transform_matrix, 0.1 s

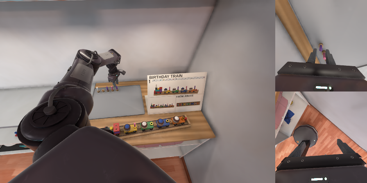R 264 -360 272, 0 0 -100, 0 -100 0, 110. L 469 634 82, 0 0 -100, -93 -37 0, 30. Base. Head 42 48. Camera 113 54 720, 49 45 -74, 67 -74 0
right matrix: 1.000 0.001 -0.004 0.264 0.001 -1.000 0.000 -0.360 -0.004 0.000 -1.000 0.272; gripper: 0.110
left matrix: 0.374 -0.928 0.001 0.469 -0.928 -0.374 0.001 0.634 -0.001 -0.001 -1.000 0.082; gripper: 0.030
base: 0.000 0.000 0.000
head: 0.740 0.838

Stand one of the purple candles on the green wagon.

right matrix: 1.000 0.001 -0.004 0.264 0.001 -1.000 0.002 -0.360 -0.004 -0.002 -1.000 0.272
left matrix: 0.373 -0.928 0.001 0.470 -0.928 -0.373 0.002 0.634 -0.001 -0.001 -1.000 0.078
